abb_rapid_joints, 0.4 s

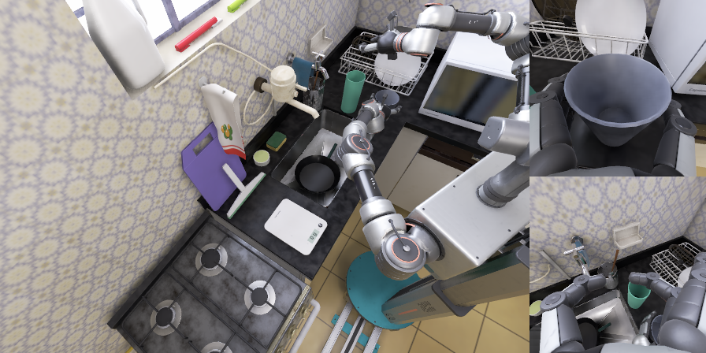R joints 130 40 -105 95 -114 63 -27, 709 -206 441, 91 0 -42, 0 -100 1, 30, tips 0 -25 129, 23 102 129, 0 23 131, -23 102 129. L joints 88 -20 -114 45 -132 1 -33, 638 -365 89, 43 -85 -31, -89 -45 0, 121, tips 0 70 145, 23 -69 147, 0 -69 147, -23 -69 147. Torso joints 715. Base. Camera 63 607 1070, 49 -22 -84, -53 -84 -9
T_ROB_R: MoveAbsJ [130.0,40.1,-104.6,95.0,-114.5,62.7,-26.9], vmax, fine, tool0;
T_ROB_R: g_MoveTo 29.8;
T_ROB_R: Set_thumb [0.0,-24.9,129.1];
T_ROB_R: Set_index [23.0,102.3,129.4];
T_ROB_R: Set_middle [0.0,22.6,131.2];
T_ROB_R: Set_ring [-23.0,102.5,129.0];
T_ROB_L: MoveAbsJ [87.6,-20.4,-113.6,45.3,-132.5,1.0,-32.7], vmax, fine, tool0;
T_ROB_L: g_MoveTo 121.4;
T_ROB_L: Set_thumb [0.0,70.1,145.1];
T_ROB_L: Set_index [23.0,-69.0,146.7];
T_ROB_L: Set_middle [0.0,-69.0,146.7];
T_ROB_L: Set_ring [-23.0,-69.0,146.7];
Set_torso [714.7];
Set_base [0.0,0.0,0.0];

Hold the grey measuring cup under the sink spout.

T_ROB_R: g_MoveTo 30.0;
T_ROB_R: Set_thumb [0.0,-25.3,129.3];
T_ROB_R: Set_index [23.0,102.4,129.5];
T_ROB_R: Set_middle [0.0,22.6,131.1];
T_ROB_L: MoveAbsJ [87.6,-20.3,-113.5,45.3,-132.5,1.0,-32.7], vmax, fine, tool0;
T_ROB_L: g_MoveTo 106.5;
T_ROB_L: Set_thumb [0.0,63.5,145.3];
T_ROB_L: Set_index [23.0,-59.8,146.8];
T_ROB_L: Set_middle [0.0,-59.8,146.8];
T_ROB_L: Set_ring [-23.0,-59.8,146.8];
Set_base [0.0,0.1,0.0];
